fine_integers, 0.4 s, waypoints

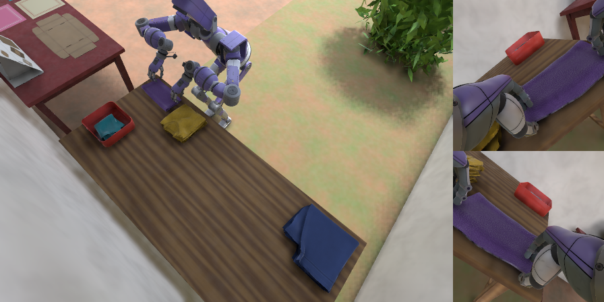R 466 -106 28, 8 0 -100, 99 6 8, 32, tips 15 23 124, 21 70 125, 4 70 125, -13 71 122. L 470 101 29, 9 0 -100, -99 7 -9, 32, tips 15 -24 124, 21 -70 125, 4 -71 125, -12 -70 122. Base. Camera 977 944 1196, -35 -28 -89, -70 71 6
46627,-10559,2807,21169,22389,907,3160,1485,2344,12411,2092,6982,12507,402,7026,12536,-1250,7070,12154,46988,10149,2929,-20972,22513,-1006,3176,1497,-2354,12408,2104,-7006,12544,398,-7054,12487,-1227,-7050,12185,0,0,0

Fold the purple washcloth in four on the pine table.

48454,-9268,8947,17198,25978,728,3955,1485,1944,12411,2092,7382,12507,402,7426,12536,-1250,7470,12154,47291,11276,10986,-19540,23706,-1334,3164,1488,-2283,12399,2105,-7042,12509,402,-7047,12490,-1217,-7016,12203,9,11,0
